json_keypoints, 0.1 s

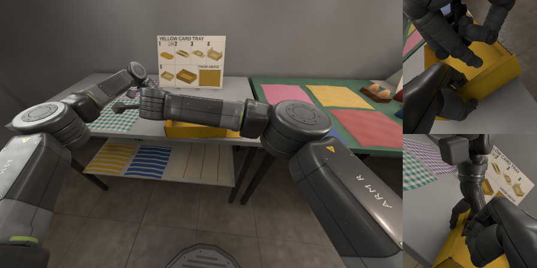R 583 205 937, 32 7 -94, 92 20 33, 0, tips 21 44 80, 17 48 124, 7 44 75, -10 40 66, -23 39 60. L 643 218 869, 0 0 -100, -5 100 0, 4, tips 16 -41 123, 21 -60 125, 4 -60 124, -12 -60 120, -27 -58 109. Base. Head 6 36. Camera 164 12 1265, 70 8 -71, 10 -99 -2
{"right": {"points": [544.8, 195.8, 1050.6, 574.2, 202.5, 934.1, 592.6, 206.6, 940.7], "thumb": [21.2, 44.2, 80.2], "index": [17.2, 48.1, 124.2], "middle": [6.5, 44.0, 74.8], "ring": [-10.1, 40.3, 66.4], "little": [-22.5, 38.8, 60.2]}, "left": {"points": [643.9, 217.4, 988.5, 642.8, 229.5, 868.6, 643.9, 205.7, 868.5], "thumb": [15.6, -40.9, 122.8], "index": [20.6, -59.6, 124.7], "middle": [4.3, -59.8, 123.5], "ring": [-12.4, -59.9, 120.1], "little": [-27.3, -58.0, 108.7]}, "base": [0.0, 0.0, 0.000], "head": [0.106, 0.627]}

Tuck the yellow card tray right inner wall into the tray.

{"right": {"points": [544.0, 197.1, 1043.9, 573.4, 203.9, 927.3, 592.1, 208.0, 934.0], "thumb": [20.5, 44.7, 80.5], "index": [16.8, 48.1, 124.1], "middle": [6.6, 43.9, 74.7], "ring": [-10.2, 39.7, 66.4], "little": [-22.3, 38.9, 60.7]}, "left": {"points": [643.7, 217.3, 988.8, 642.8, 227.5, 868.8, 643.8, 207.6, 868.8], "thumb": [15.6, -61.9, 113.4], "index": [20.0, -44.2, 118.6], "middle": [3.9, -54.6, 121.6], "ring": [-12.2, -59.3, 120.1], "little": [-26.5, -56.1, 108.2]}}
